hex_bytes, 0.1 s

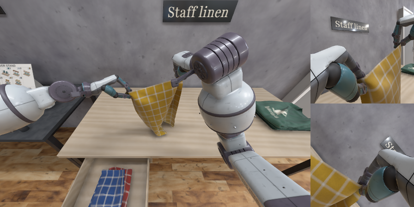R 116 218 447, 15 85 50, -30 -45 84, 0, tips 18 56 151, 31 65 156, 3 60 155. L -136 307 438, 71 70 11, -39 51 -77, 0, tips 21 -50 152, 29 -65 155, 6 -61 153. Base. Head 0 40. Camera 1457, 0 64 77, 100 0 0

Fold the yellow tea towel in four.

7B17D37E07F6860835FFF80080080080080080080080080086D7A57B87D97C2859FFF800800800800800800800800800800800800800800
